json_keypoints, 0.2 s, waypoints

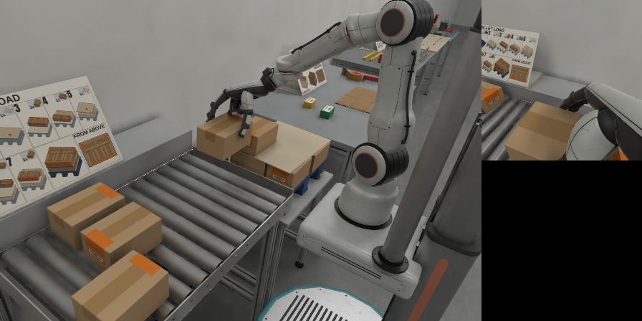R 578 3 281, 2 48 -88, 100 1 2, 111, tips 21 2 177, 34 134 178, 9 134 178, -14 60 80, -31 59 72. Base. Camera -65 935 816, 45 -73 -51, -82 -56 9
{"arm": {"points": [576.5, -54.6, 386.3, 512.7, 1.9, 279.3, 644.1, 3.4, 282.5], "thumb": [20.7, 1.6, 176.8], "index": [33.6, 134.4, 178.2], "middle": [9.0, 134.4, 177.8], "ring": [-14.3, 60.0, 79.6], "little": [-31.1, 59.3, 72.2]}, "base": [0.0, 0.0, 0.000]}

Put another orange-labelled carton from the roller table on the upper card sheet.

{"arm": {"points": [579.3, -108.0, 397.7, 522.6, -51.9, 290.8, 639.1, -50.4, 293.3], "thumb": [23.3, 34.6, 176.0], "index": [32.8, 117.8, 179.4], "middle": [8.2, 117.3, 176.9], "ring": [-14.7, 60.4, 79.3], "little": [-30.5, 59.2, 72.1]}}
